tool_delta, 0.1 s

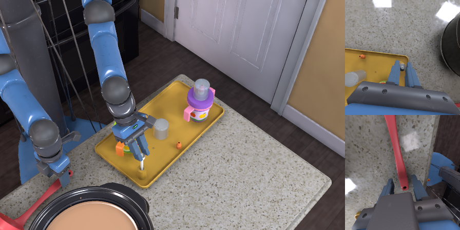R -302 1120 675, 0 100 0, -82 0 57, 50. L -47 1026 706, 31 91 -29, -68 0 -73, 18. Base. Camera 1157, 3 77 64, 100 -4 0

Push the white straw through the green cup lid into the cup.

R500500500 L500500500500500500482 B500500500
